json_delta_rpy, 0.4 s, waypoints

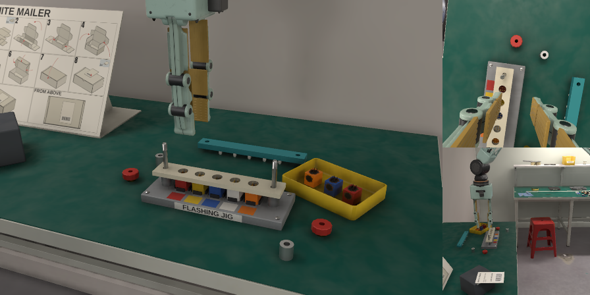R 769 -342 142, 0 -1 -100, 100 0 0, 52. Camera 108 -652 416, 84 33 -42, 36 -93 -1

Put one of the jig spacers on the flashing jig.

{"arm": {"position": {"x": 47.8, "y": 84.1, "z": -34.2}, "rotation": {"roll": 0.4, "pitch": 0.3, "yaw": 0.1}}}
